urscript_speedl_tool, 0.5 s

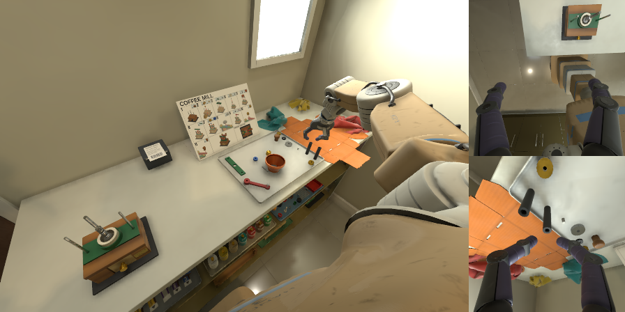R 386 486 672, 6 92 38, -99 0 16, 29, tips 0 -23 146, 0 23 147. L -417 155 -17, 0 100 0, 81 0 58, 126, tips 0 75 146, 0 -74 147. Base. Head -36 42. Camera 593, 0 67 74, 100 0 0

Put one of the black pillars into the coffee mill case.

speedl(in_tool([0.031, 0.002, 0.067, 0.00, 0.00, 0.00]), a=5) # right
rq_move(194) # right
set_thumb([0.000, 0.000, 0.000]) # right
set_index([0.000, 0.000, 0.000]) # right
speedl(in_tool([0.000, 0.000, 0.000, 0.00, 0.00, 0.00]), a=5) # left
rq_move(0) # left
set_thumb([0.000, 0.000, 0.000]) # left
set_index([0.000, 0.000, 0.000]) # left
set_base([0.000, 0.000, 0.000])
set_head([0.00, 0.00])
